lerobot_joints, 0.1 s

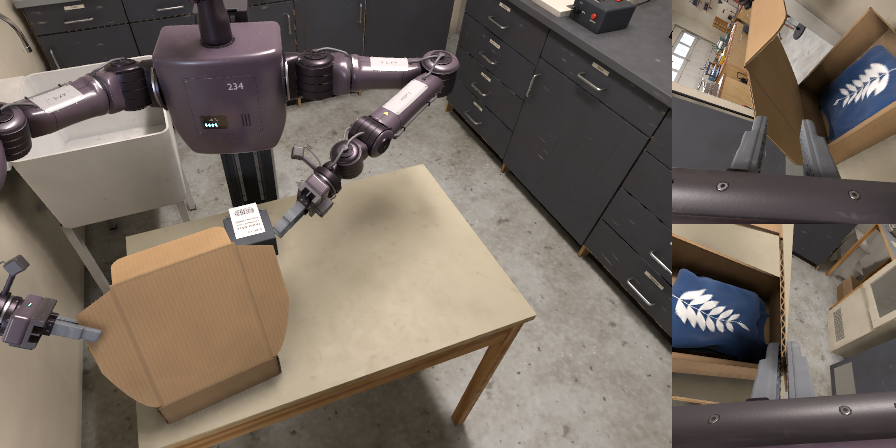R joints 104 40 -117 51 -41 72 7, 660 -217 1043, 5 85 -53, 77 30 56, 6. L joints 94 89 -101 138 -13 -1 20, 474 118 1071, 62 -73 -30, -49 -7 -87, 30. Torso joints 683. Base. Camera 1094 165 1759, -67 7 -74, 11 99 0
{"right_j1.pos": 104.3, "right_j2.pos": 39.8, "right_j3.pos": -117.1, "right_j4.pos": 51.2, "right_j5.pos": -40.5, "right_j6.pos": 72.5, "right_j7.pos": 6.8, "right_grip.pos": 5, "left_j1.pos": 94.0, "left_j2.pos": 89.4, "left_j3.pos": -100.7, "left_j4.pos": 138.1, "left_j5.pos": -12.8, "left_j6.pos": -0.6, "left_j7.pos": 19.5, "left_grip.pos": 28, "t1.pos": 682.9, "forward.pos": 0.0, "left.pos": 0.0, "turn_left.pos": 0.0}

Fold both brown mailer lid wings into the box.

{"right_j1.pos": 104.4, "right_j2.pos": 39.8, "right_j3.pos": -117.1, "right_j4.pos": 51.3, "right_j5.pos": -40.5, "right_j6.pos": 72.5, "right_j7.pos": 6.8, "right_grip.pos": 7, "left_j1.pos": 96.0, "left_j2.pos": 87.1, "left_j3.pos": -98.0, "left_j4.pos": 137.6, "left_j5.pos": -19.8, "left_j6.pos": -4.1, "left_j7.pos": 31.4, "left_grip.pos": 30, "t1.pos": 682.9, "forward.pos": -0.1, "left.pos": 0.2, "turn_left.pos": 0.0}
